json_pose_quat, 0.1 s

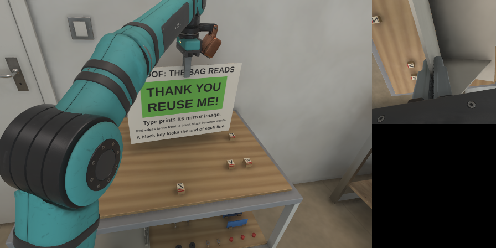R 768 -307 352, 0 -1 -100, 98 19 0, 3. Camera 47 -225 631, 82 -11 -56, -9 -99 5
{"arm": {"position": [0.768, -0.307, 0.352], "rotation": [0.001, 0.634, 0.773, -0.003], "gripper": 0.003}}

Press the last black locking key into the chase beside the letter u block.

{"arm": {"position": [0.780, -0.312, 0.309], "rotation": [0.002, 0.665, 0.747, 0.001], "gripper": 0.000}}
